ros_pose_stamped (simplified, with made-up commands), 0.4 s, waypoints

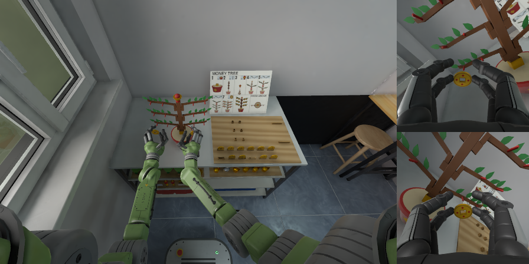R 649 38 189, 100 2 -4, 4 -74 68, 34, tips 18 -25 147, 18 25 147, -18 26 147, -18 -26 147. L 646 219 202, 100 3 -1, 2 -77 -64, 34, tips 18 25 147, 18 -25 146, -18 -26 147, -18 25 147. Base. Head 0 52. Camera 108 1 888, 61 0 -79, 0 -100 0
right_pose: {position: {x: 0.6493, y: 0.0380, z: 0.1895}, orientation: {x: 0.669, y: 0.268, z: 0.648, w: 0.245}}
right_gripper: {position: 0.0341}
right_thumb: {thumb_x: 0.0183, thumb_y: -0.0252, thumb_z: 0.1467}
right_index: {index_x: 0.0184, index_y: 0.0250, index_z: 0.1467}
right_middle: {middle_x: -0.0184, middle_y: 0.0257, middle_z: 0.1468}
right_ring: {ring_x: -0.0184, ring_y: -0.0255, ring_z: 0.1466}
left_pose: {position: {x: 0.6462, y: 0.2187, z: 0.2021}, orientation: {x: -0.671, y: 0.233, z: -0.657, w: 0.251}}
left_gripper: {position: 0.0340}
left_thumb: {thumb_x: 0.0182, thumb_y: 0.0251, thumb_z: 0.1466}
left_index: {index_x: 0.0184, index_y: -0.0248, index_z: 0.1464}
left_middle: {middle_x: -0.0184, middle_y: -0.0258, middle_z: 0.1468}
left_ring: {ring_x: -0.0184, ring_y: 0.0254, ring_z: 0.1468}
base: {forward: 0.0000, left: 0.0000, turn_left: 0.000}
head: {pan: 0.000, tilt: 0.909}

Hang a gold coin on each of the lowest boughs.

right_pose: {position: {x: 0.6849, y: 0.0374, z: 0.1890}, orientation: {x: 0.673, y: 0.242, z: 0.661, w: 0.228}}
right_gripper: {position: 0.0347}
right_thumb: {thumb_x: 0.0183, thumb_y: -0.0252, thumb_z: 0.1472}
right_index: {index_x: 0.0184, index_y: 0.0253, index_z: 0.1468}
right_middle: {middle_x: -0.0184, middle_y: 0.0137, middle_z: 0.1437}
right_ring: {ring_x: -0.0184, ring_y: -0.0146, ring_z: 0.1436}
left_pose: {position: {x: 0.6791, y: 0.2199, z: 0.1983}, orientation: {x: -0.673, y: 0.229, z: -0.658, w: 0.248}}
left_thumb: {thumb_x: 0.0180, thumb_y: 0.0247, thumb_z: 0.1464}
left_index: {index_x: 0.0184, index_y: -0.0244, index_z: 0.1464}
left_middle: {middle_x: -0.0184, middle_y: -0.0143, middle_z: 0.1438}
left_ring: {ring_x: -0.0184, ring_y: 0.0144, ring_z: 0.1428}
base: {forward: -0.0006, left: 0.0003, turn_left: 0.000}
head: {pan: -0.008, tilt: 0.911}
